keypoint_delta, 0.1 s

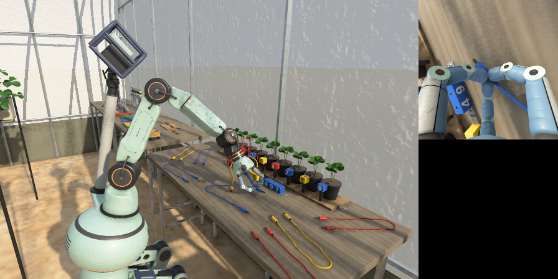R 198 523 963, 49 82 -30, -71 57 41, 4, tips 0 -10 130, 9 4 133, -10 5 133. Base. Camera 561, 0 30 96, 100 1 0

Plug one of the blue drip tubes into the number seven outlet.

R506491499491508504498501502t500505498i490495493m510495493 B500500500
